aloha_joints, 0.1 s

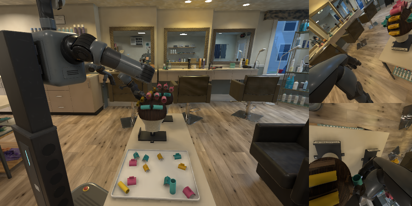R joints 43 52 -55 107 -156 102 159, 499 -252 265, 12 -93 -36, 54 36 -76, 17, tips 16 29 123, 25 63 125, 6 61 125, -13 42 57. L joints 24 47 -42 131 20 -89 62, 505 128 332, 0 0 -100, -100 0 0, 96, tips 17 13 122, 29 -106 123, 6 -107 125, -18 -107 121. Torso joints 776. Base. Camera -381 -857 568, 82 49 -30, 51 -86 -1
[0.415, 0.828, -0.733, 2.291, 0.348, -1.552, 1.086, 1.00, 0.017, 0.013, 0.122, 0.029, -0.106, 0.123, 0.006, -0.107, 0.125, -0.018, -0.107, 0.121, 0.749, 0.903, -0.952, 1.875, -2.724, 1.775, 2.776, 0.18, 0.016, 0.029, 0.123, 0.025, 0.063, 0.125, 0.006, 0.061, 0.125, -0.013, 0.042, 0.057, 0.776, 0.000, 0.000, 0.000]

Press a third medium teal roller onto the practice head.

[0.416, 0.827, -0.735, 2.291, 0.347, -1.553, 1.087, 1.00, 0.017, 0.013, 0.122, 0.029, -0.106, 0.124, 0.006, -0.107, 0.125, -0.018, -0.107, 0.121, 0.747, 0.904, -0.951, 1.876, -2.722, 1.776, 2.777, 0.03, 0.022, 0.066, 0.106, 0.023, 0.043, 0.116, 0.006, 0.042, 0.114, -0.013, 0.041, 0.057, 0.776, 0.000, 0.000, 0.001]
